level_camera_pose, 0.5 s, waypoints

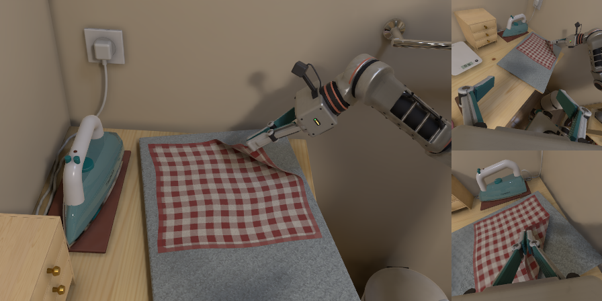R 102 656 812, -75 66 5, 11 5 99, 2. L 199 477 259, -33 65 68, 85 -11 51, 144. Camera 768, 4 64 76, 100 -6 0
R526664453425566505511505599002 L550619315467565568585489551144

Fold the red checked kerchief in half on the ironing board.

R519669429428567480484512598000
